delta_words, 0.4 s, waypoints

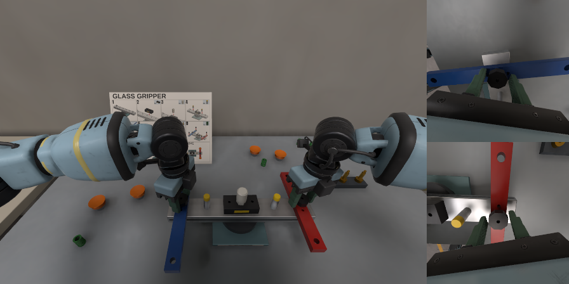R 241 416 281, 0 100 0, 96 0 27, 44. L -88 417 283, 0 100 0, 33 0 94, 48. Base. Camera 537, 0 61 79, 100 0 0

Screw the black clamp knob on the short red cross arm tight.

R near 1 cw 18 close 44 L cw 17 close 21 B500500500
